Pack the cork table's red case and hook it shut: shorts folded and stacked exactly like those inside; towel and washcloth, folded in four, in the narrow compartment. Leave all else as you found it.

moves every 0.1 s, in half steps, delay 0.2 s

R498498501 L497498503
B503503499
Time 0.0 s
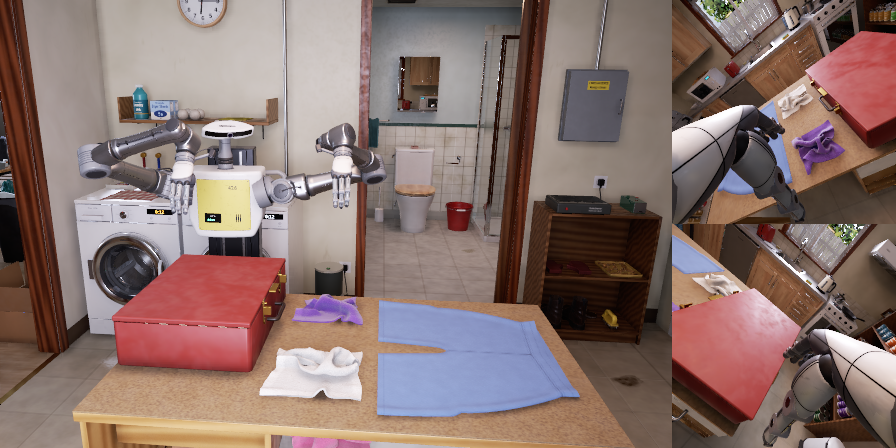C516 R379607675500600500501500400103t509490633i525612635m507613635r489613631e293574702 L504602685500600500499500600104t509510633i525388635m506387635r489387631e539592782

B510510496
B520520493
R503502497 B530529489
B539537487
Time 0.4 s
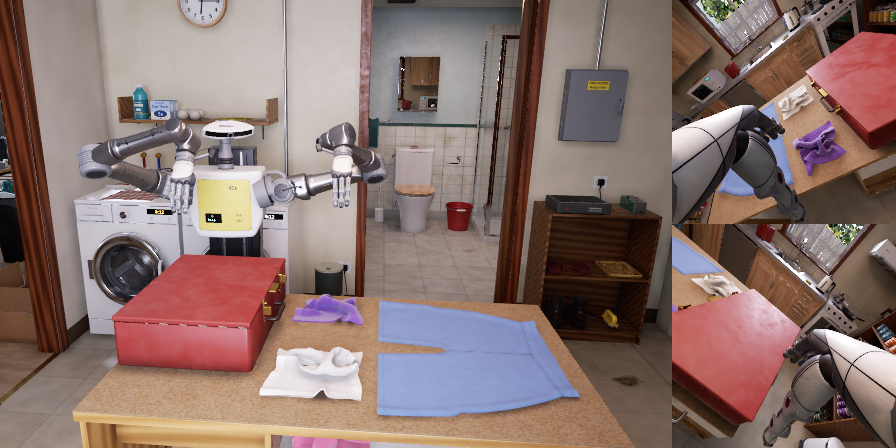C516 R380606672500600500500500400103t509490633i525612635m507613635r489613631e296575699 L505601681500600499500501600104t509510633i525388635m506387635r489387631e543591776

B544542485
B546545484
B546544483
B543541484
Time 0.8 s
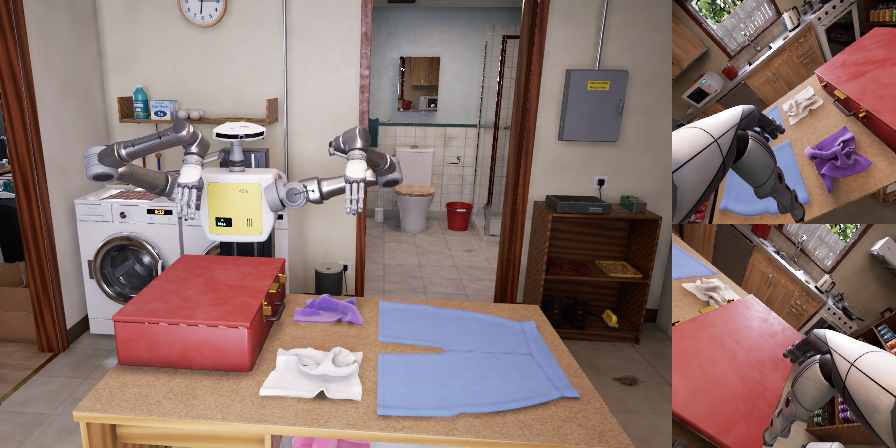C516 R392607654500600500496500400103t509490633i525612635m507613635r489613631e308575686 L518602658500600500504500600104t509510633i525388635m506387635r489387631e558591753

B537535487
B529528490
B520519493
B509509496
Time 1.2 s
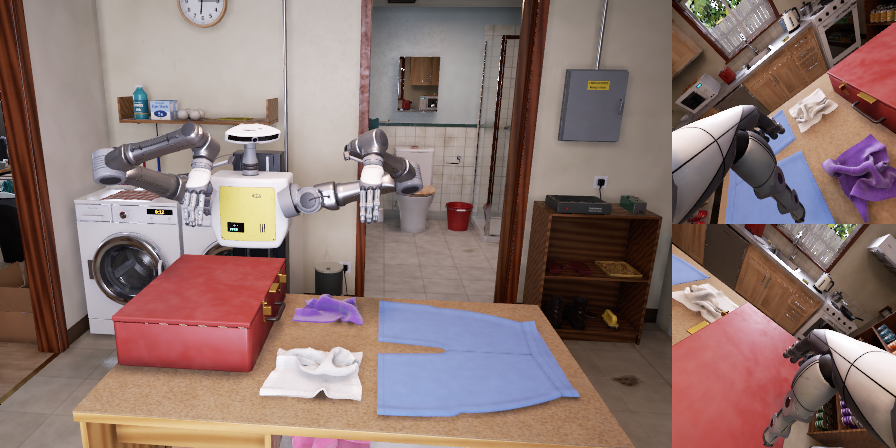C516 R401607638500600501492500400103t509490633i525612635m507613635r489613631e318574674 L527602637500600500508500600104t509510633i525388635m506387635r489387631e570591731

hold
hold
hold
hold
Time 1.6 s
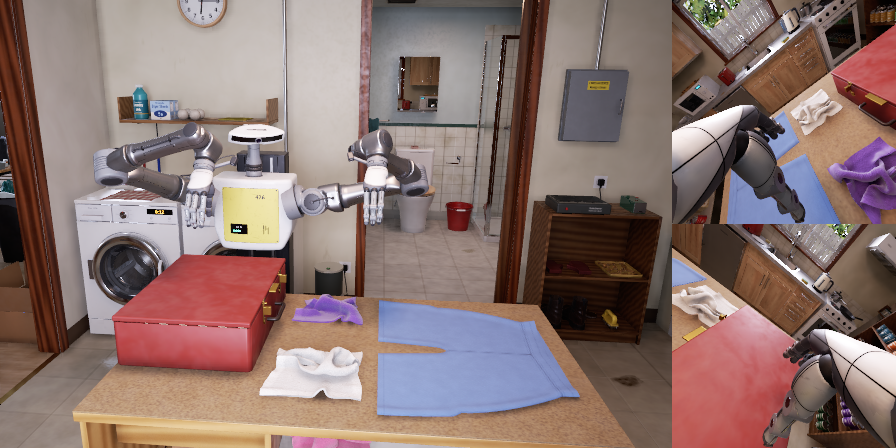C516 R402607637500600500491500400103t509490633i525612635m507613635r489613631e319574672 L527602635500600500509500600104t509510633i525388635m506387635r489387631e572592727

hold
hold
hold
hold
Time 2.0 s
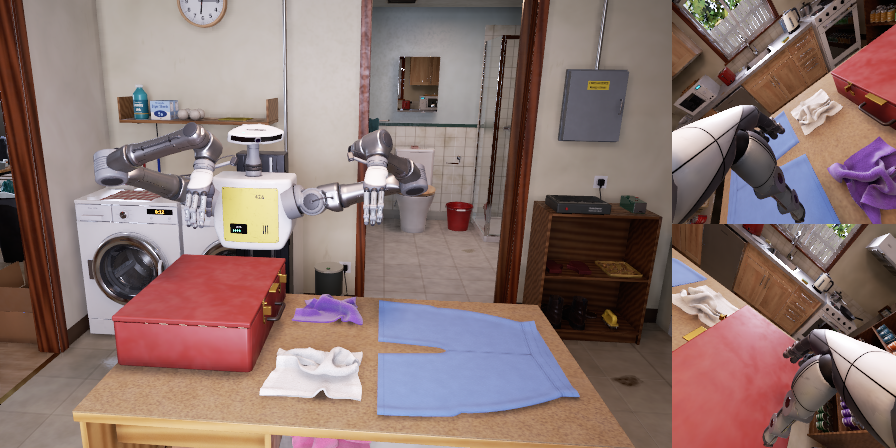C516 R403607637500600500491500400103t509490633i525612635m507613635r489613631e320574672 L528602635500600500509500600104t509510633i525388635m506387635r489387631e572591727

hold
L499498502
R499496502 L499496502
R497484503e501488498 L499484504e499482502
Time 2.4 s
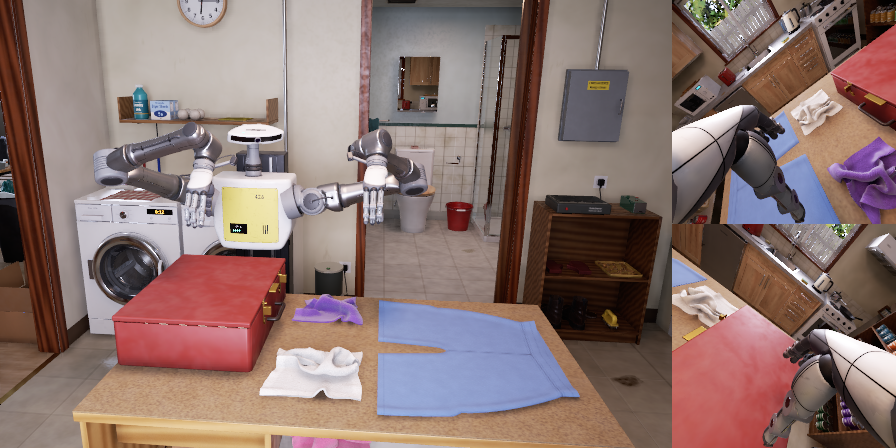C516 R402607637500600500491500400103t509490633i525612635m507613635r489613631e320574672 L528602635500600500509500600104t509510633i525388635m506387635r489387631e572591727

R497468503e501472498 L496468505e500466500
R497454503e501456498 L496452505e498450501
R499444504e502452501 L497442503e495438503
R498444501e504454501 L499444502e495438503
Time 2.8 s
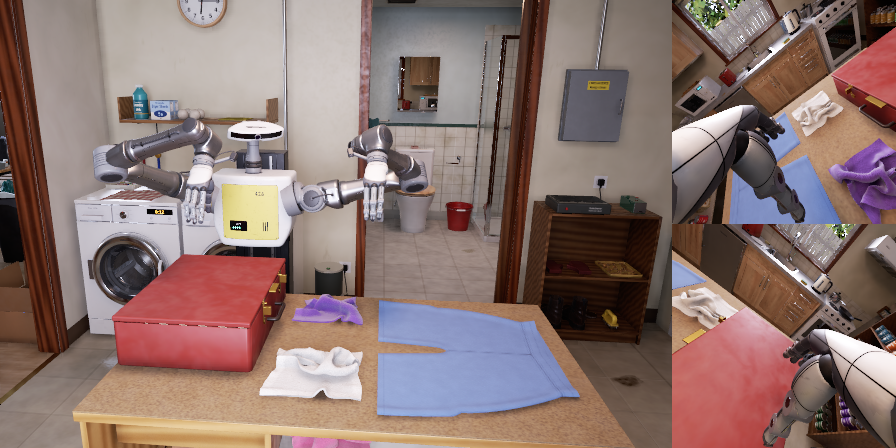C516 R402601637500600500491500400103t509490633i525612635m507613635r489613631e320569672 L527596635500600500509500600104t509510633i525388635m506387635r489387631e572586728

R498452501e502458499 L499452504e497448503
R498456501e501460498 L499456504e499452502
R499456504e501458498 L499456502e500452500
R499454504e501458498 L497452503e498450499
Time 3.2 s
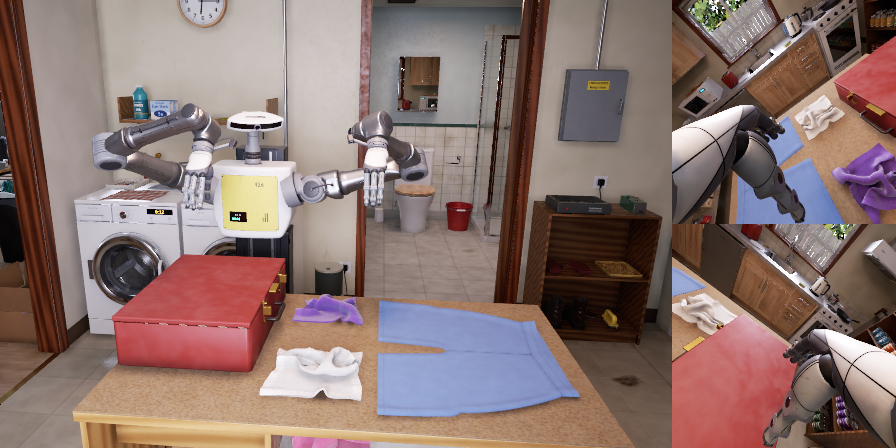C516 R402591637500600500491500400103t509490633i525612635m507613635r489613631e320560672 L528586635500600500509500600104t509510633i525388635m506387635r489387631e572575728

R497456503e501458498 L497454503e498452499
R497464503e501462498 L499464504e502460501
R497480503e499476496 L499480504e502476499
hold
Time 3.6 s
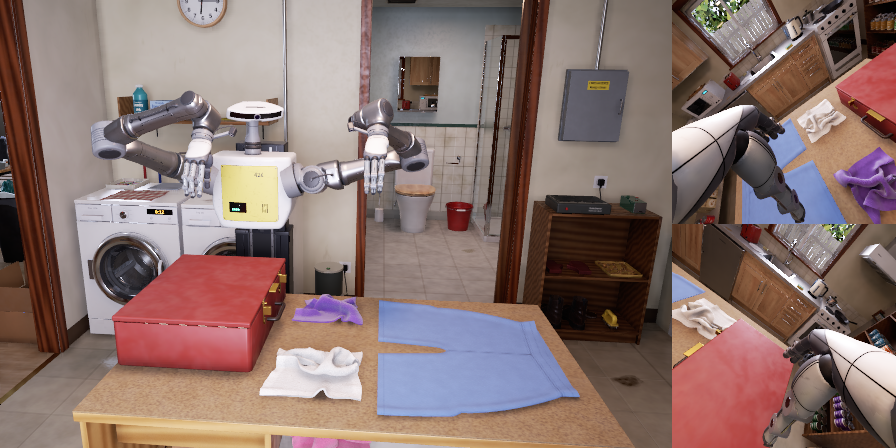C516 R402582637500600500491500400103t509490633i525612635m507613635r489613631e320551672 L528578635500600500509500600104t509510633i525388635m506387635r489387631e572567728

hold
hold
hold
hold
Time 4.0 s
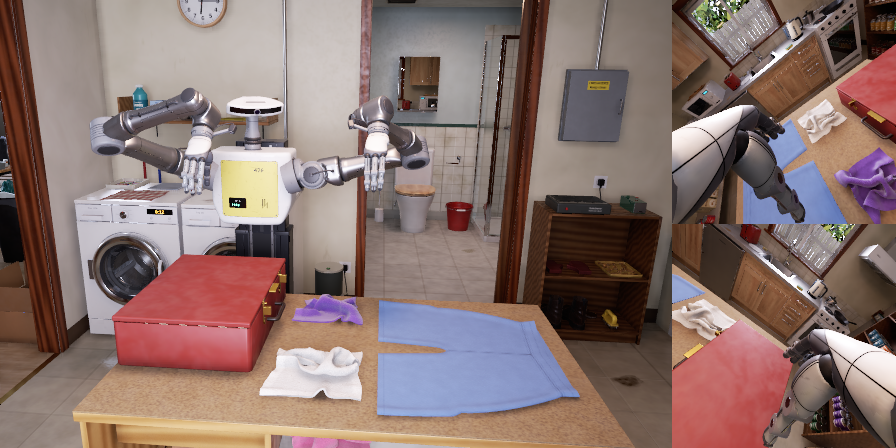C516 R402582637500600500491500400103t509490633i525612635m507613635r489613631e320550672 L528577635500600500509500600104t509510633i525388635m506387635r489387631e572567727

Lt501494502i500496498m500498500
Lt505469505i501488495m500487498r499495499
Lt511432498i502472485m499471493r497481493
Lt517407476i503467477m499460483r495474488
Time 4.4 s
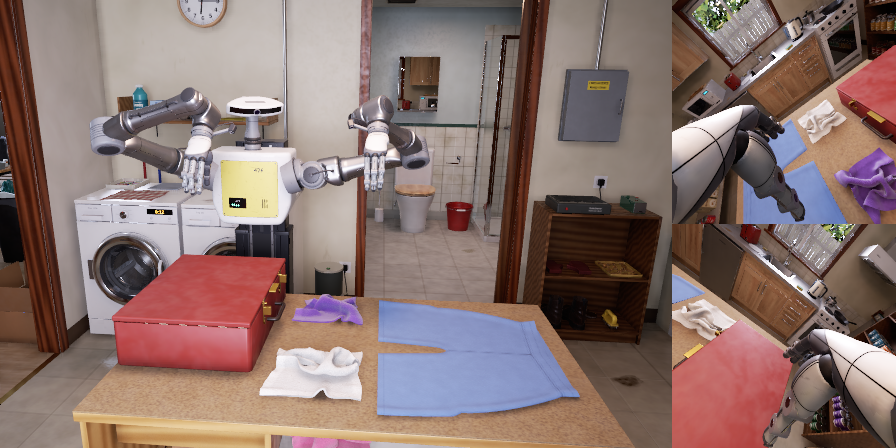C516 R402582637500600500491500400103t509490633i525612635m507613635r489613631e320549672 L528577635500600500509500600101t510499636i525382633m507383635r488385631e572566727

Lt517419463i503471475m498468482r494468479
Li502484484m499482487r496481487
Lm499490490r498491493
Lt501496496i498505506m500498497r500499499
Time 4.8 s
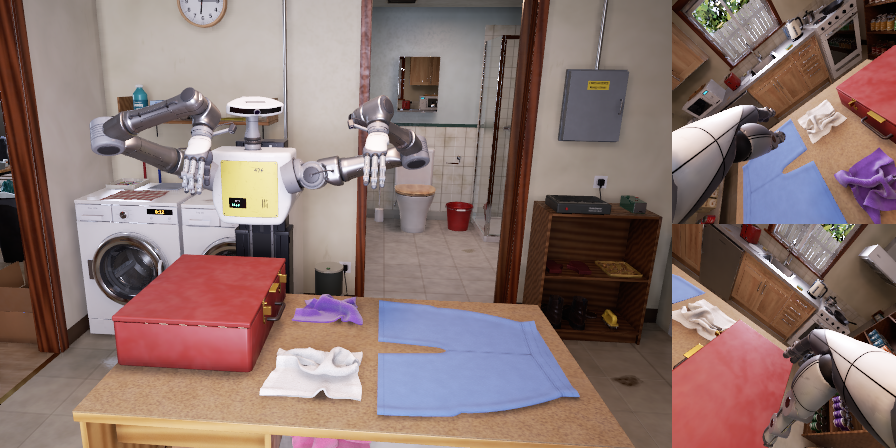C516 R402582637500600500491500400103t509490633i525612635m507613635r489613631e320549672 L528577635500600500509500600041t529400607i529346606m505340616r482350612e572566727

Lt498508502i491532525m499531519r500516511
Lt496525499i489567533m499582519r503561519
Lt494544490i493581521m501605478r506597489
Lt494546483i499565504m503575447r507583453
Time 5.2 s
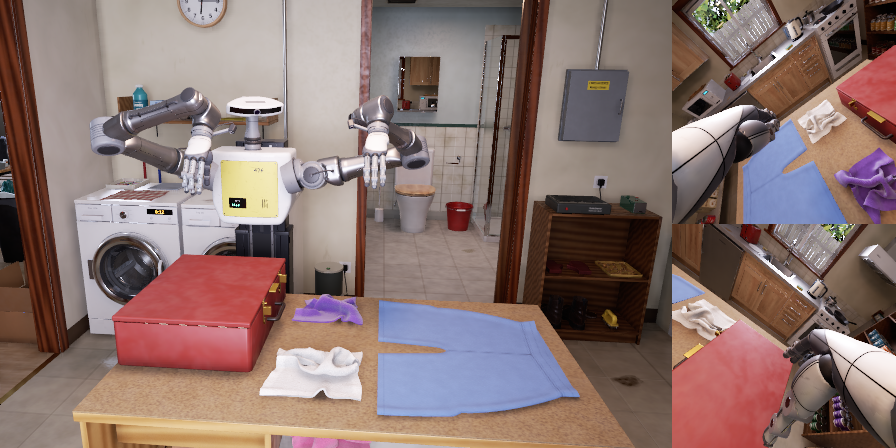C516 R402582637500600500491500400103t509490633i525612635m507613635r489613631e320549672 L528577635500600500509500600020t530400603i522367625m504359628r482361620e572566727

Lt497526483i501535498m502529455r504539445
Lt499510491
Li500503499m500501495r500500491
Lt500502499i500504499m500500498r500500498
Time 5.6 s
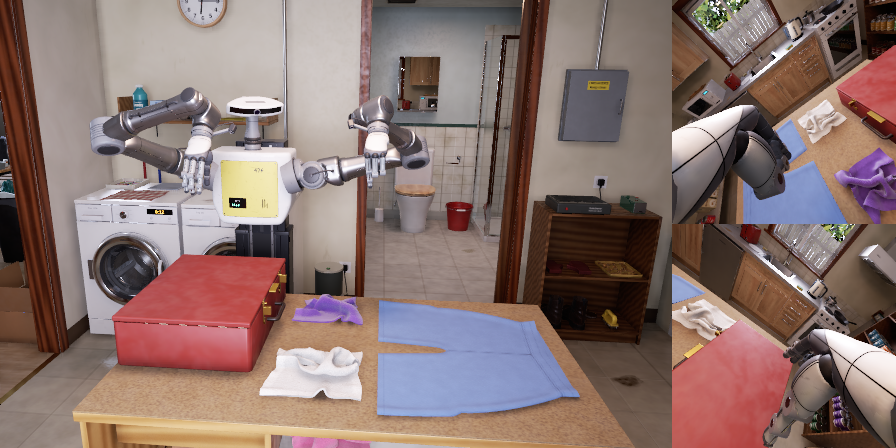C516 R402582637500600500491500400103t509490633i525612635m507613635r489613631e320549672 L528577635500600500509500600000t523449589i518442636m506453582r489457574e572566727

Lt500502499i501504499r500500499
Lt500502499i501503499e500508492
Lt500501499e502520484
R490500506e494496507 L496502501i500501500e502524478
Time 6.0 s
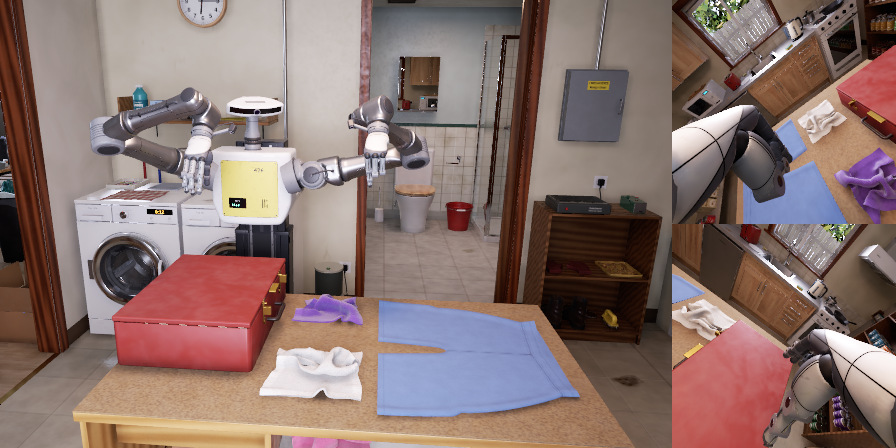C516 R402582637500600500491500400103t509490633i525612635m507613635r489613631e320550672 L528577635500600500509500600000t522452588i519448635m506453580r489456572e573567727

R460502516500504500500e465482530 L484518489500500506500e500518477
R428506528500508500500e437486549 L469532479501500513500e498510483
R409506535500510500500 L462538473500500515500e497504482
R407510536500510500500 L462536473500500515500e497508481
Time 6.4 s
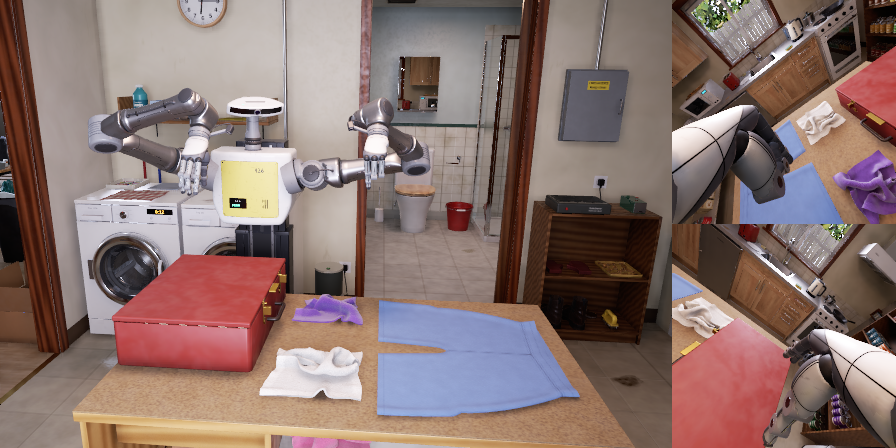C516 R395582639500600500489500401103t509490633i525612635m507613635r489613631e313547678 L525581632495600500509500600000t522452587i519449634m506453580r489457572e573572723

R409508535500510500500 L464538471500500515500e497520472
R412510534500510500500 L465542470500500515500
R412508534502510501500 L465542470500500515500
R409508535502510501500 L464540471500500515500
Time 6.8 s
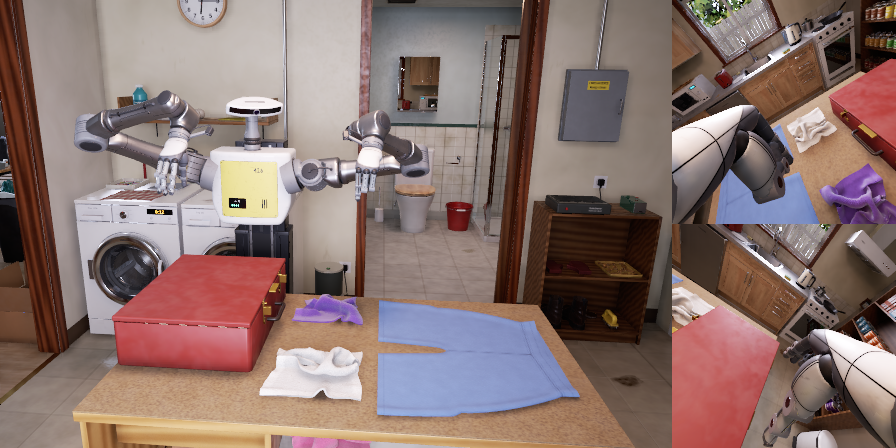C516 R377585646500600499482499402103t509490633i525612635m507613635r489613631e297549690 L517589626486599501509500600000t522452587i519449634m506453580r489457572e572575718

R407508535502510501500 L464540473500500515500
R409508535500510500500 L464540473500500515500
R411508536500510500500 L462540471500500515500
R412508534500510500500 L464540471500500515500
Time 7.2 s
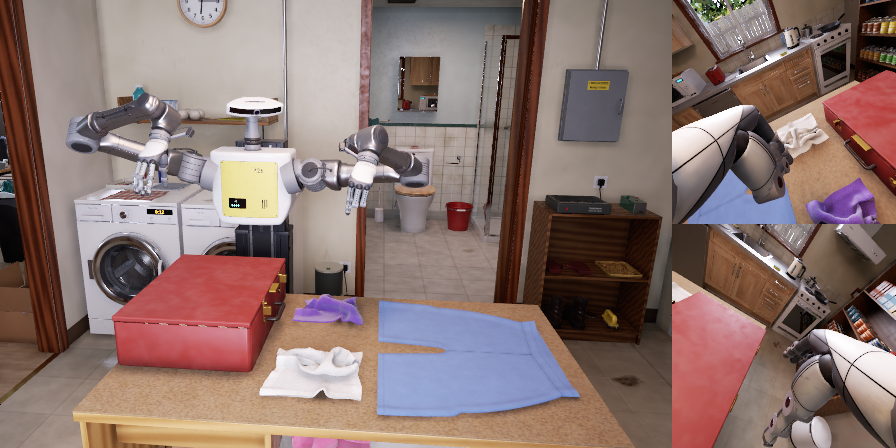C516 R358587653500600500475500403103t509490633i525612635m507613635r489613631e284553707 L509598619475597502509500600000t522452587i519449634m506453580r489457572e571584711

R410508533502510501500 L464540471500500515500
R410510533502510501500 L464540471500500515500
R411508536499510502500 L465540470500498515500
R411508536499510502500 L464542471500498515500
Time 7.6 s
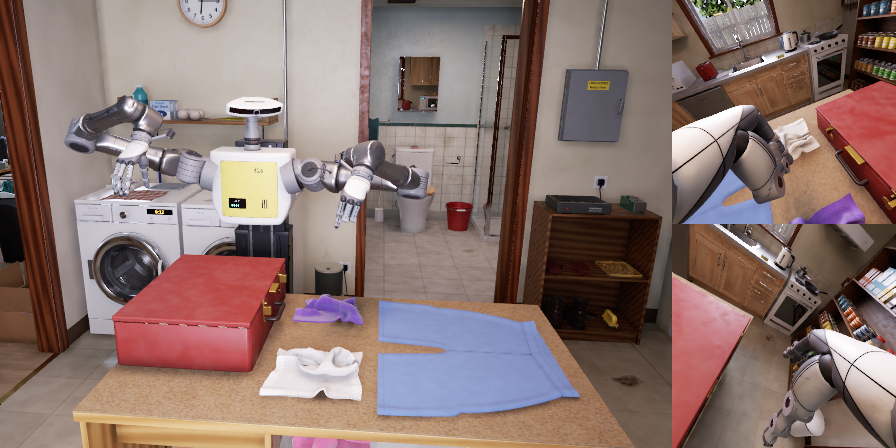C516 R343589658501600500469500405103t509490633i525612635m507613635r489613631e277555723 L503605614467594503509500600000t522452587i519449634m506453580r489457572e570591706

R411508536500510500500 L466542472500500515500
R412510534500510500500 L466540472500500515500
R410508533500510500500 L467542470502500515500
R412508534500510500500 L465542470500500515500
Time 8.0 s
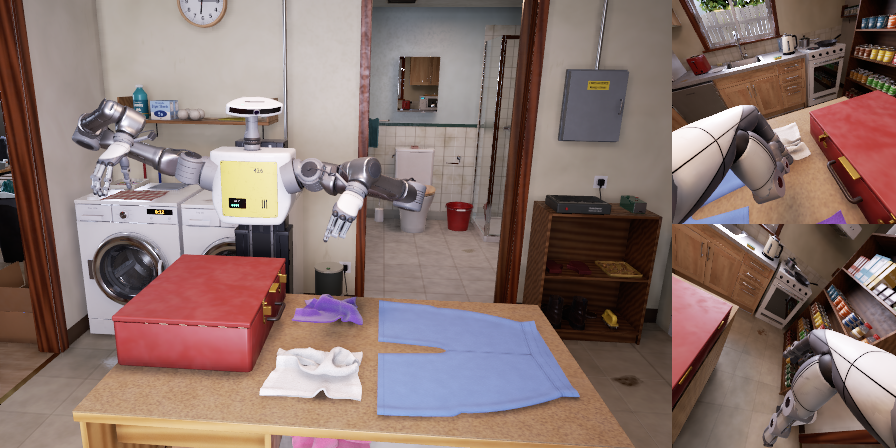C516 R322591666500600500462500408103t509490633i525612635m507613635r489613631e273555752 L494615606456590504509500600000t522452587i519449634m506453580r489457572e566603699

R412508534500510500500 L467542470500500515500
R412510534500512500500 L466540472500498515500
R411510536500512500500e523494573 L467542470500498515500
R411508536499510502500e522498564 L465542470500500515500
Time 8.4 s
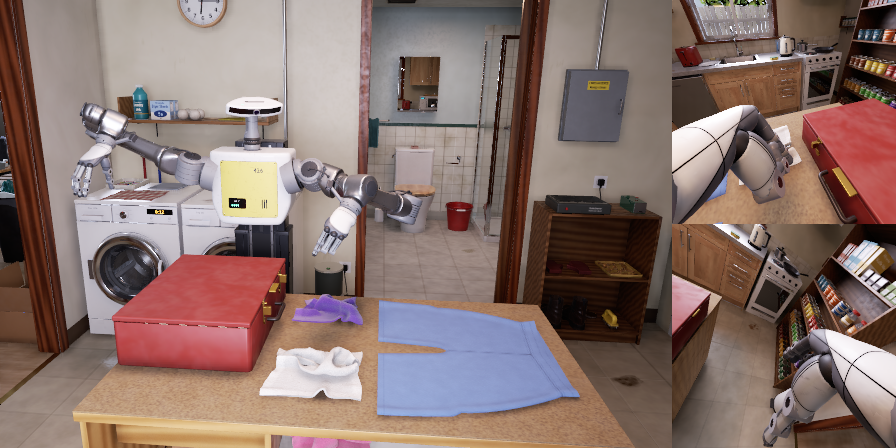C516 R306593671501600500456500410103t509490633i525612635m507613635r489613631e275553769 L488622600448585505509500600000t522452587i519449634m506453580r489457572e562611695

R412508534499510502500 L465542470500500515500
R414508534499510502500 L464542471500500515500
R414510534500510500500e515508542 L466542472500498515500
R414508534500510500500e511512534 L467542470500498515500
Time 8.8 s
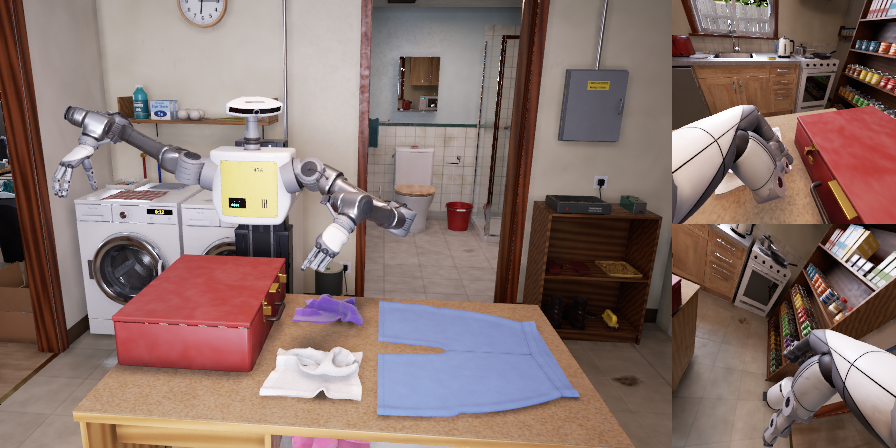C516 R286595679500600500449500414103t509490633i525612635m507613635r489613631e282552786 L479632593438578506509500600000t522452587i519449634m506453580r489457572e555622689

R412508534499510502500 L465542470500500515500
R419508531499510502500 L468536473501500513500
R450504522 L481522486
hold
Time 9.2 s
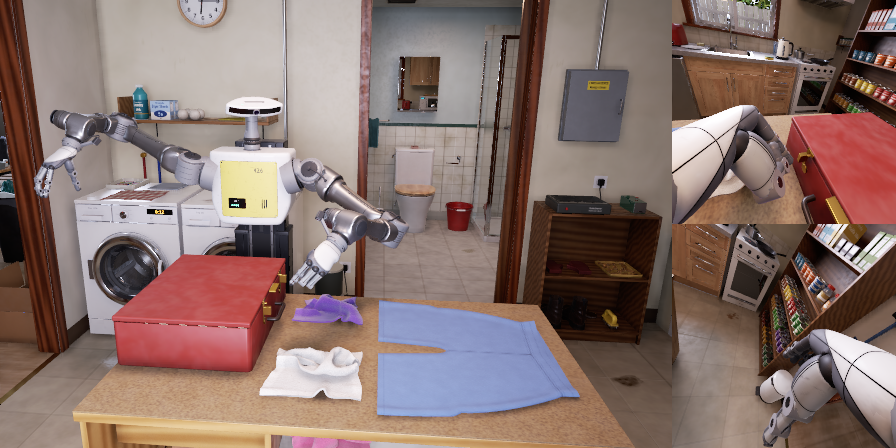C516 R268597685500600500443500418103t509490633i525612635m507613635r489613631e284553793 L472640587431572506509500600000t522452587i519449634m506453580r489457572e548630685

hold
L504498501499500502500
hold
hold
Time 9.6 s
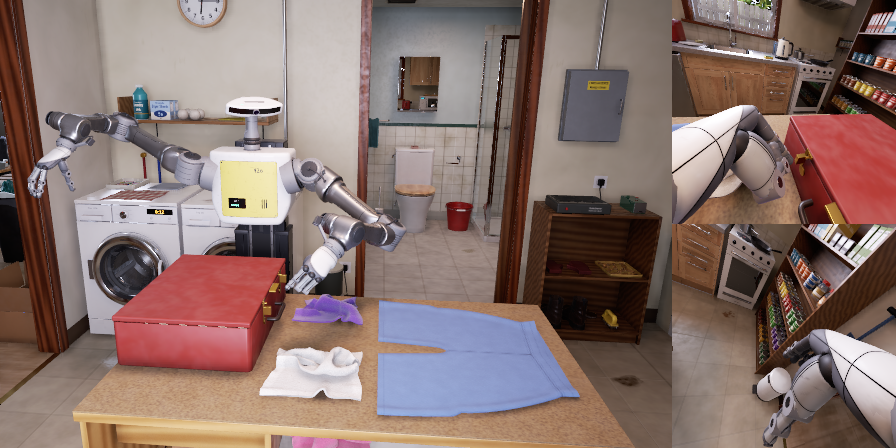C516 R265597686500600500443500418103t509490633i525612635m507613635r489613631e285553794 L471641586430571506509500600000t522452587i519449634m506453580r489457572e547631685

hold
hold
R503498503 L503498505
R505496504 L503496505
L503496503
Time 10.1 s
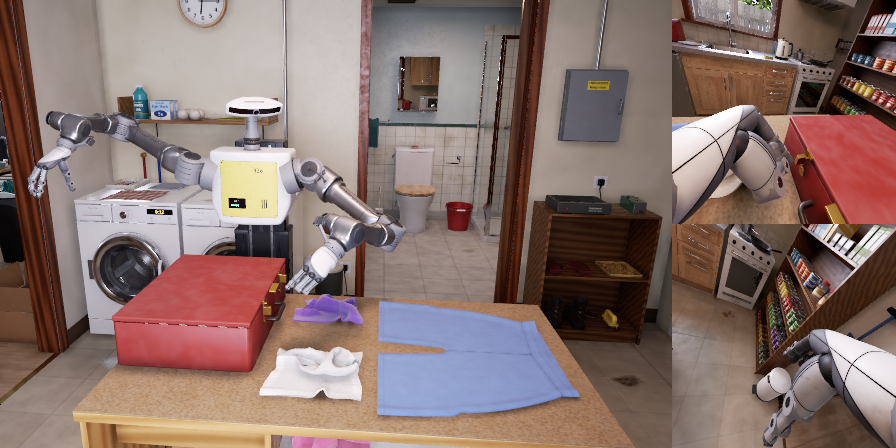C516 R265597686500600500443500418103t509490633i525612635m507613635r489613631e285553794 L471641586430571506509500600000t522452587i519449634m506453580r489457572e547631685

hold
hold
L498502501
L484520498
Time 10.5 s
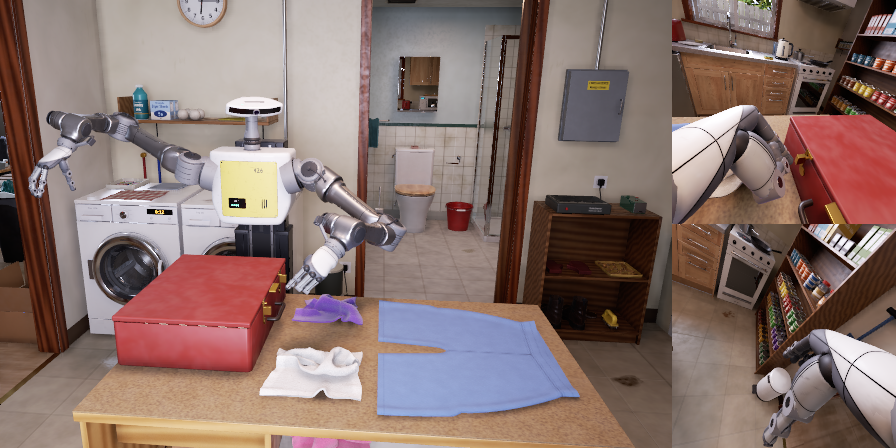C516 R266597686500600500443500418103t509490633i525612635m507613635r489613631e285553794 L471641586430571506509500600000t522452587i519449634m506453580r489457572e548631685

L469538493
L461548489
L461546491
L470536496
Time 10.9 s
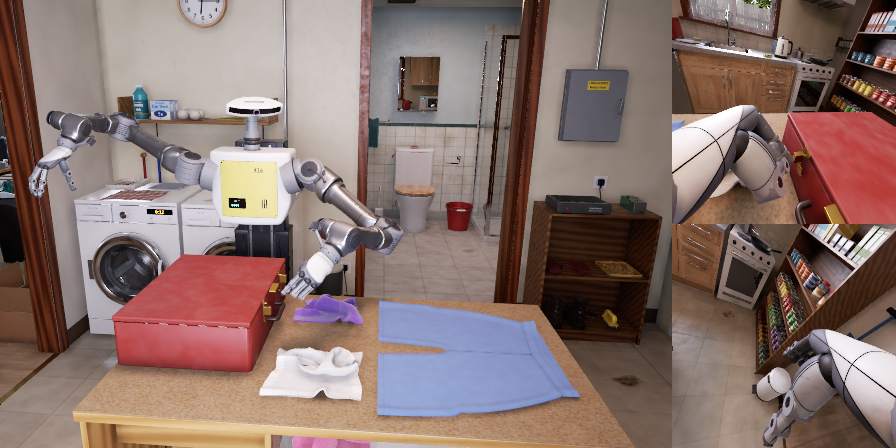C516 R266597686500600500443500418103t509490633i525612635m507613635r489613631e285553794 L467646585430571506509500600000t522452587i519449634m506453580r489457572e545633684

R501498504 L479522500
L486514505
L488512505
L487512503
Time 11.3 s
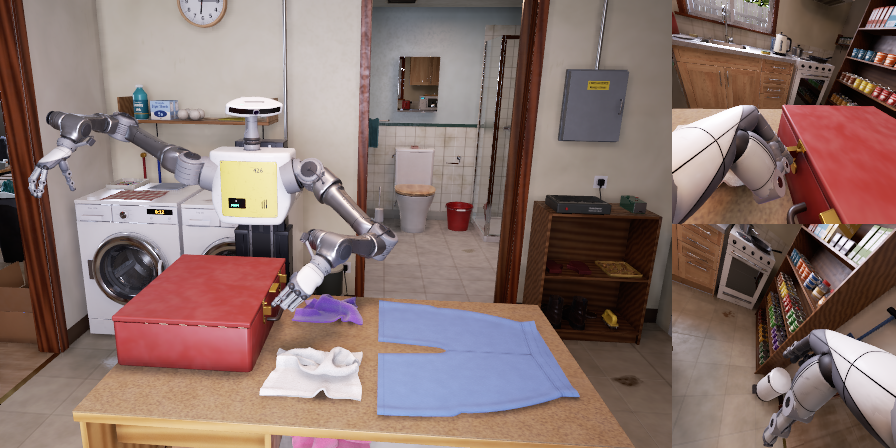C516 R266597686500600500443500418103t509490633i525612635m507613635r489613631e285553794 L460653584430571506509500600000t522452587i519449634m506453580r489457572e540639683

L487512503
L493508502
hold
L501498502
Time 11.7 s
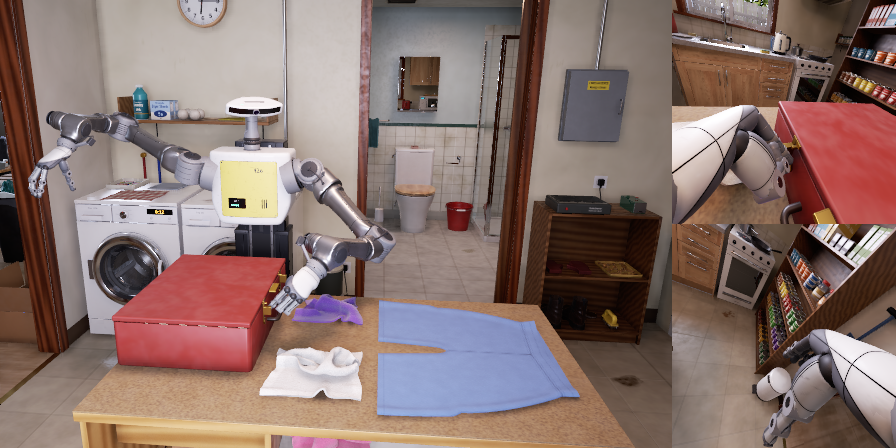C516 R266597686500600500443500418103t509490633i525612635m507613635r489613631e285553794 L458656584430571506509500600000t522452587i519449634m506453580r489457572e538640683

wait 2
L501496498
L502494494500498500500
L500494492
L500496492
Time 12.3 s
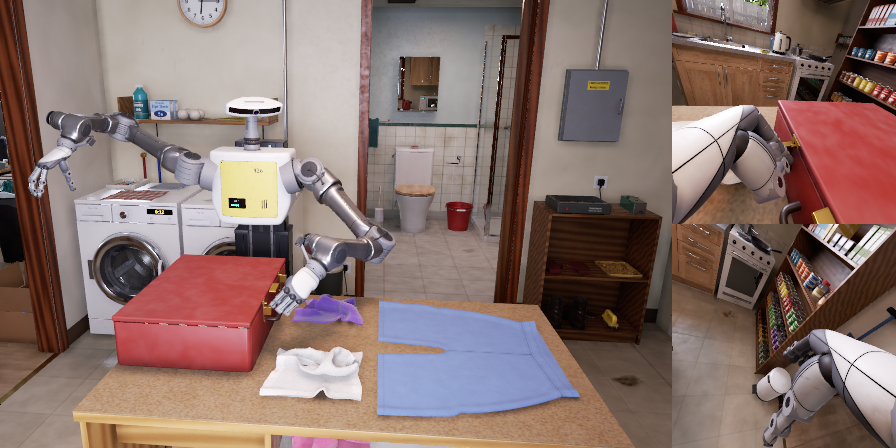C516 R266597686500600500443500418103t509490633i525612635m507613635r489613631e285553794 L458656584430571506509500600000t522452587i519450634m506453580r489457572e538641683

L501496490i499497501
L501496490
L500496492i499496501
L500498492i499495501
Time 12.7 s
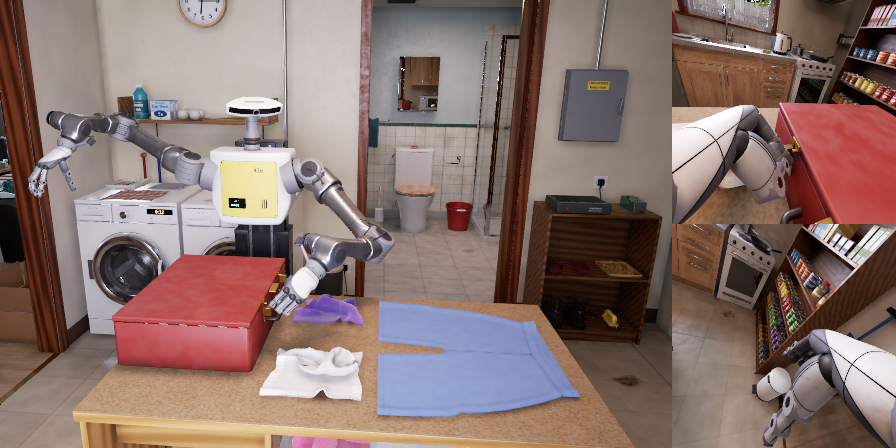C516 R266597686500600500443500418103t509490633i525612635m507613635r489613631e285553794 L458655582430571506508500600000t522453587i519451634m506453580r489457572e537640681

L500500492
L500500492
L500502492
L501502490
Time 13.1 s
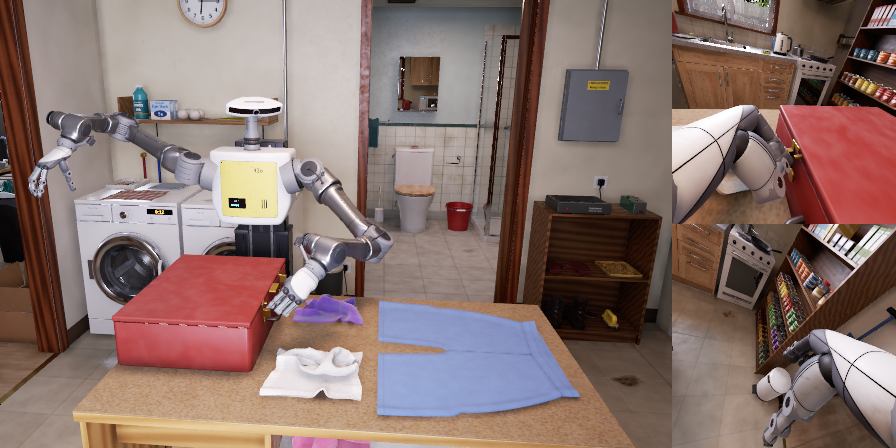C516 R266597686500600500443500418103t509490633i525612635m507613635r489613631e285553794 L457655580430571506508500600000t522453587i519451634m506453580r489457572e536639680

L501502490
L501500490
L500500492
L500502492i499493502
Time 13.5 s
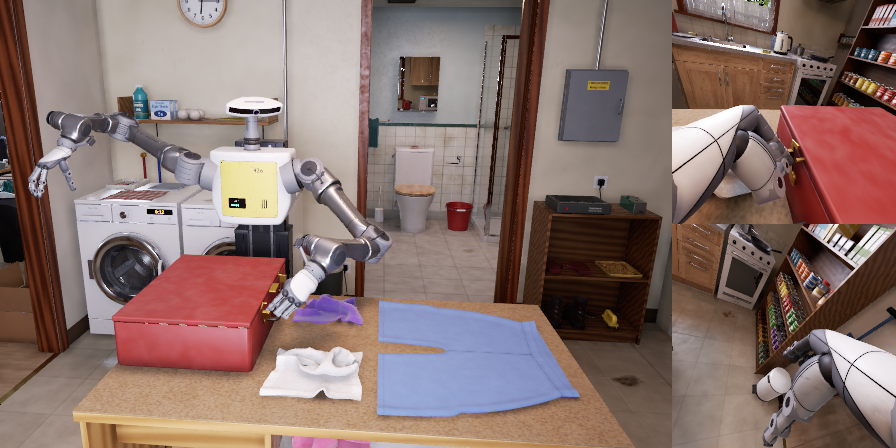C516 R266597686500600500443500418103t509490633i525612635m507613635r489613631e285553794 L457656578430571506508500600000t522453587i519452633m506453580r489457572e534639678

L502504492
L502504492500500500500
L502504494i498492502
hold
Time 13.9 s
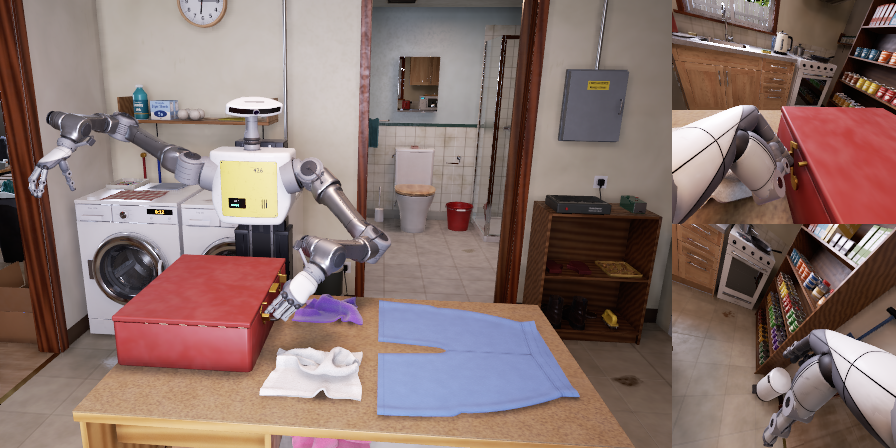C516 R266597686500600500443500418103t509490633i525612635m507613635r489613631e285553794 L457656576430571506508500600000t522453587i519452633m506453580r489457572e533639677

hold
L502498501i498491503
L504496501
L513486504i498490503
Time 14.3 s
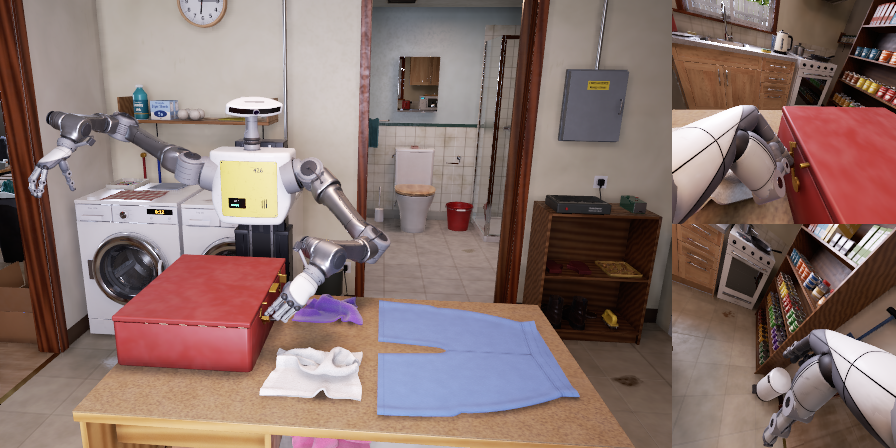C516 R266597686500600500443500418103t509490633i525612635m507613635r489613631e285553794 L457657576430571506508500600000t522453587i519451633m506453580r489457572e533639677

L528474506i498490502
L535464508
L536464512i499500500
L528472520i500503499
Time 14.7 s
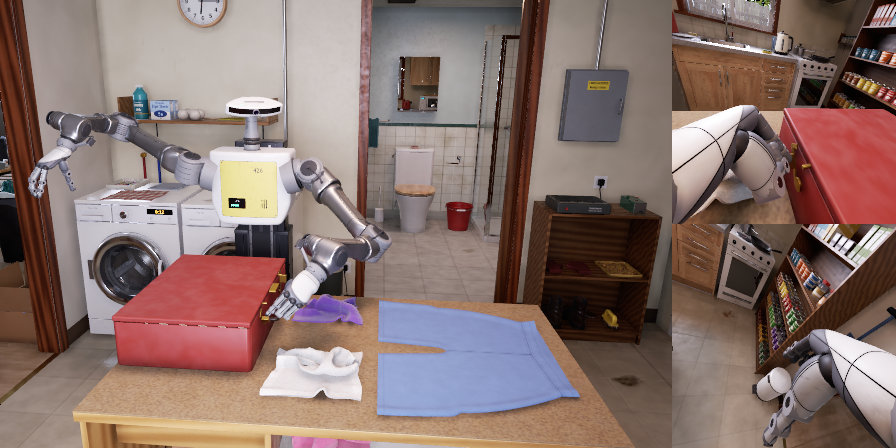C516 R266597686500600500443500418103t509490633i525612635m507613635r489613631e285553794 L460654576430571506508500600000t522452587i518443636m506453580r489457572e536637678

L524480527i501504499
L520486534500502500500
L518488538
L514492554
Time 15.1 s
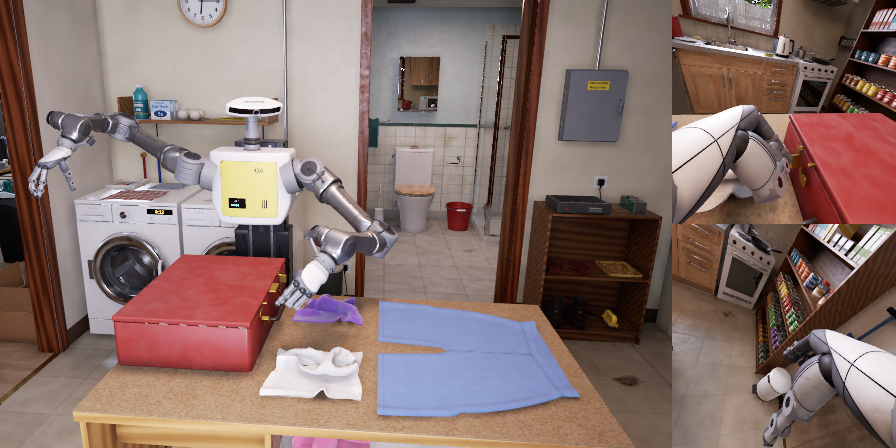C516 R266597686500600500443500418103t509490633i525612635m507613635r489613631e285553794 L466648580430571506508500600000t522452587i518447635m506453580r489457572e542635682

L511494572
L508498583
L509498586
L508500585
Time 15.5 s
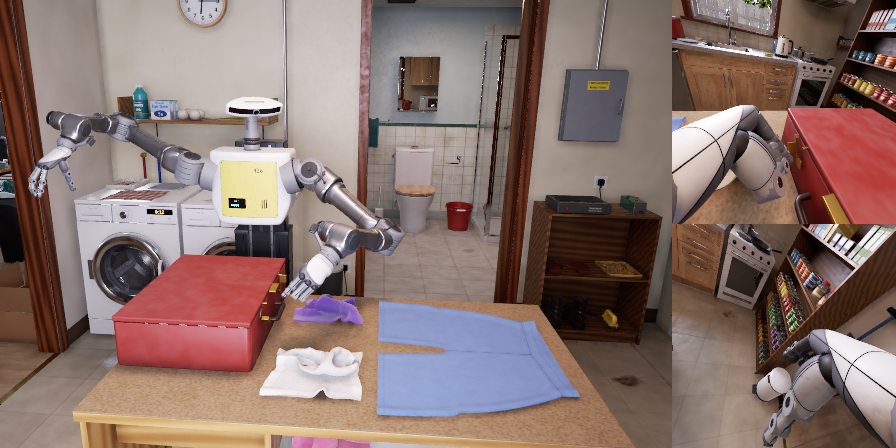C516 R266597686500600500443500418103t509490633i525612635m507613635r489613631e285553794 L468647592430571506508500600000t522452587i519448635m506453580r489457572e549636691

L508500583
L508500583
L508500583
L509500586
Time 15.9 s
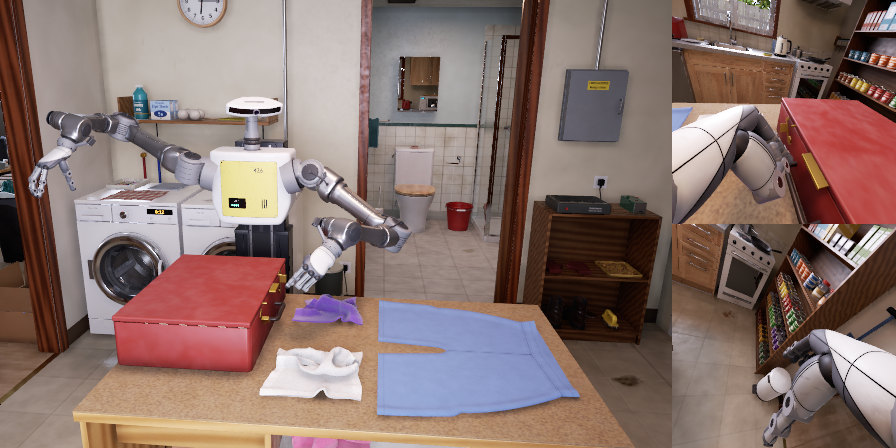C516 R266597686500600500443500418103t509490633i525612635m507613635r489613631e285553794 L470647609430571506508500600000t522452587i519448635m506453580r489457572e557637704

L507500581
L497506562
L487514540
L481518530
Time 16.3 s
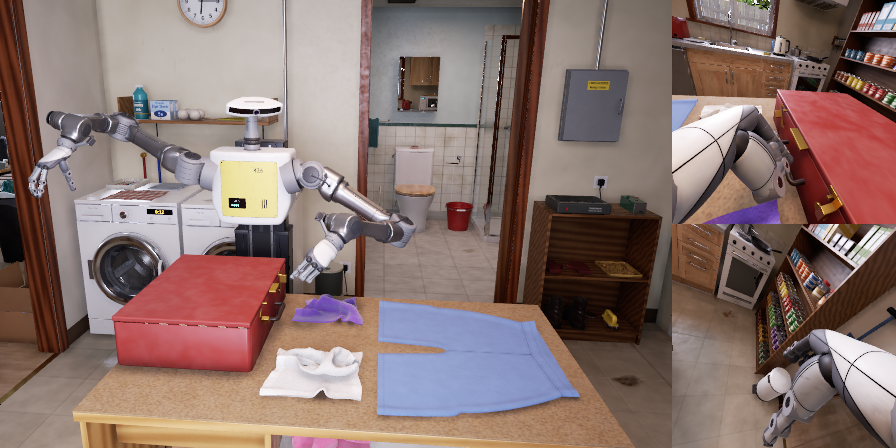C516 R266597686500600500443500418103t509490633i525612635m507613635r489613631e285553794 L471647625430571506508500600000t522452587i519448635m506453580r489457572e562637717

L480518526
L483516518
L484514512
L486514506
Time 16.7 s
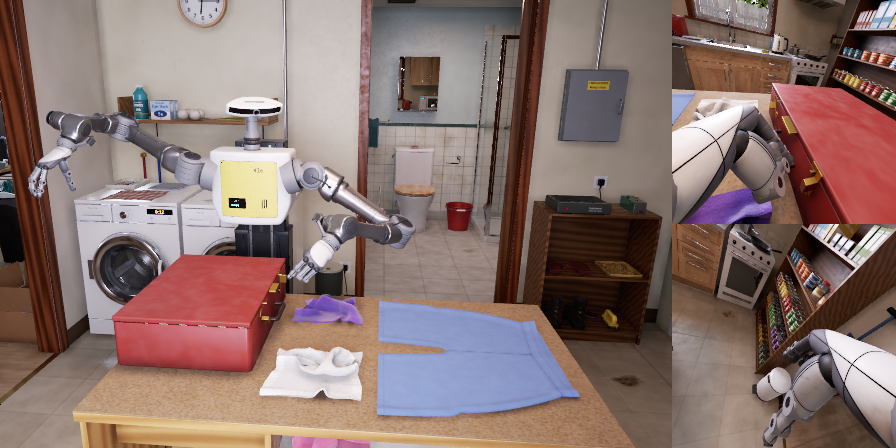C516 R266597686500600500443500418103t509490633i525612635m507613635r489613631e285553793 L467651631430571506509500600000t522452587i519448635m506453580r489457572e560641720

L484514504
L484516504
L486514505
L493508504
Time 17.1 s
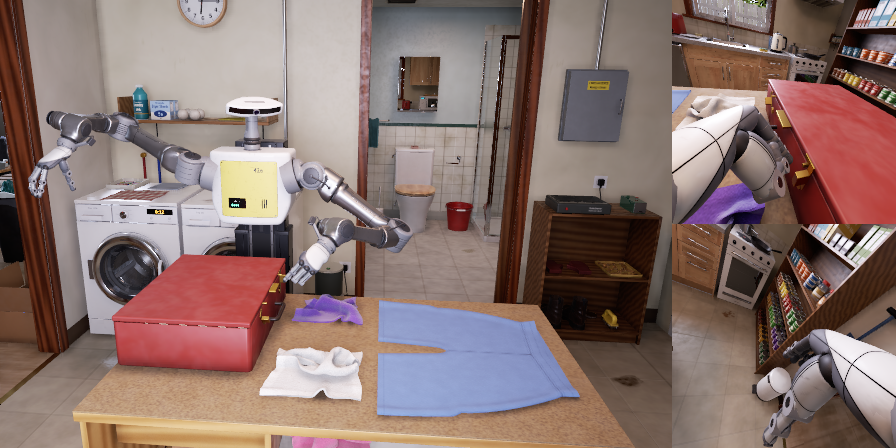C516 R266597686500600500443500418103t509490633i525612635m507613635r489613631e285553794 L464654632430571506509500600000t522452587i519448635m506453580r489457572e557645719

hold
hold
hold
L501498504
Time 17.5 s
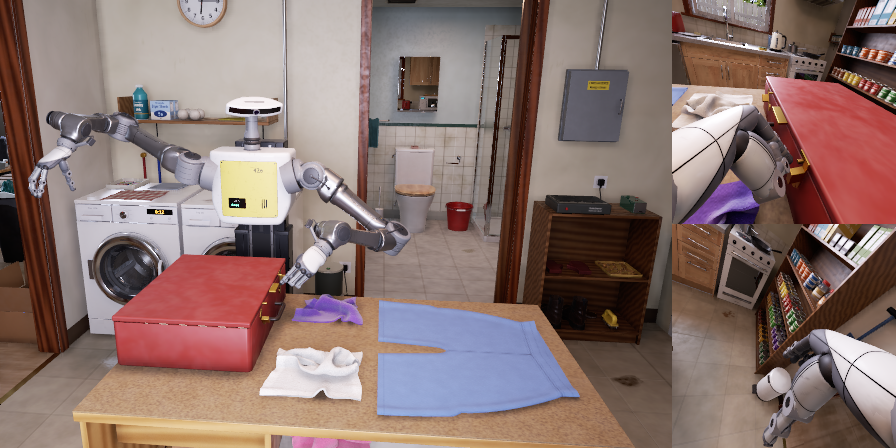C516 R266597686500600500443500418103t509490633i525612635m507613635r489613631e285553794 L462656632430571506509500600000t522452587i519448635m506453580r489457572e557646719

L502498509499500502500
L503496511
L503496513
L501496511
L501496511
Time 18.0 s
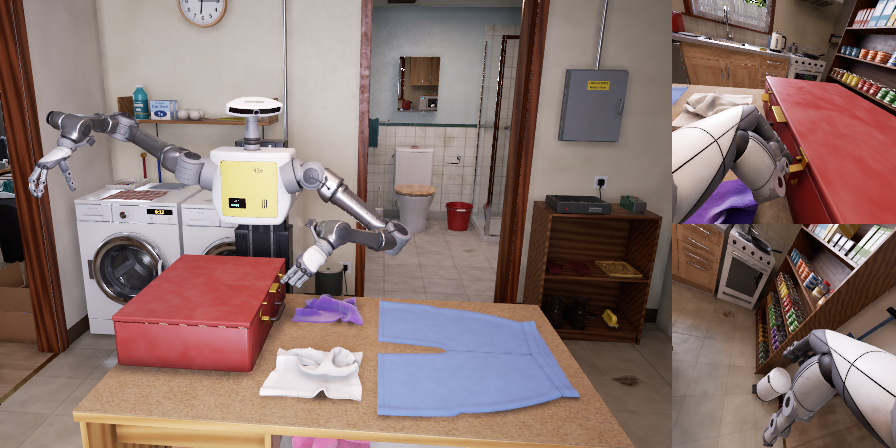C516 R266597686500600500443500418103t509490633i525612635m507613635r489613631e285553794 L462656634429570506509500600000t522452587i519448635m506453580r489457572e557646721

L501496511
L503498513
L503500513
L503500511
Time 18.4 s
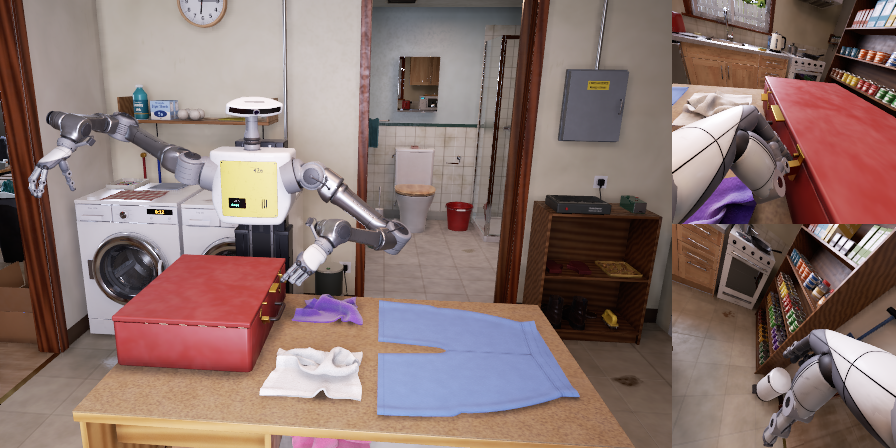C516 R266597686500600500443500418103t509490633i525612635m507613635r489613631e285553794 L462655636429570506509500600000t522452587i519448635m506453580r489457572e558646722

L503500511
L503500513
L503500513i500503499
L501502513
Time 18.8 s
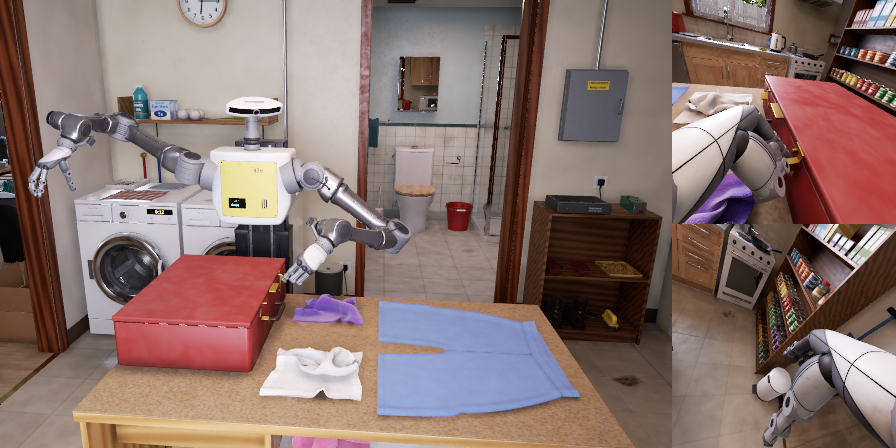C516 R266597686500600500443500418103t509490633i525612635m507613635r489613631e285553794 L463655638429570506509500600000t522452587i519446635m506453580r489457572e558646724

L501502513i500504499
L503504511
L503504511i500504499
L501504511i500504499
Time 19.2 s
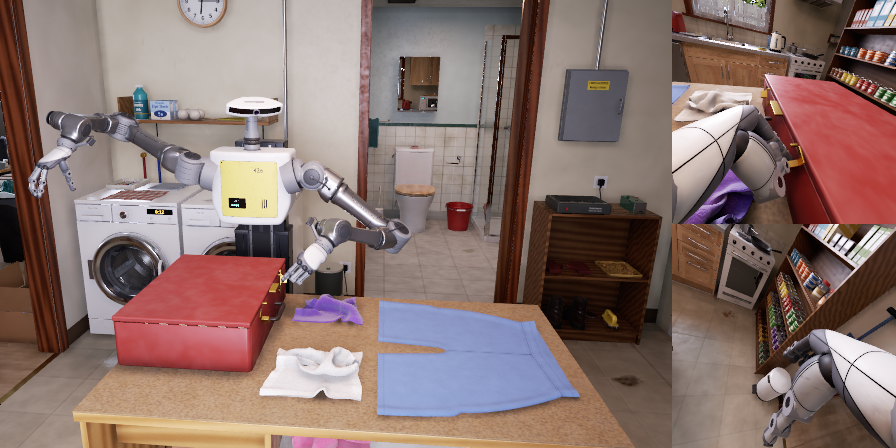C516 R266597686500600500443500418103t509490633i525612635m507613635r489613631e285553794 L463656640429570506509500600000t522452587i518447635m506453580r489457572e558646726

L501504511
hold
hold
hold
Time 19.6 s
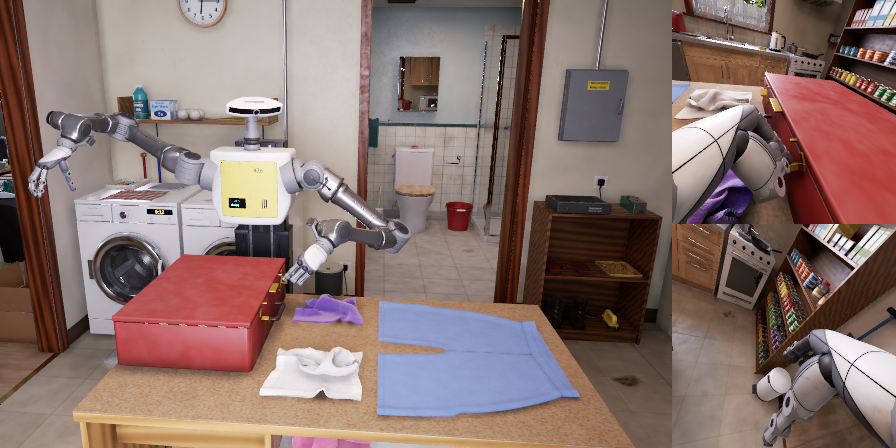C516 R266597686500600500443500418103t509490633i525612635m507613635r489613631e285553794 L463657641429570506509500600000t522452587i519449634m506453580r489457572e558647728

L511490499
L521480493
L527474491
L525474490i500499500
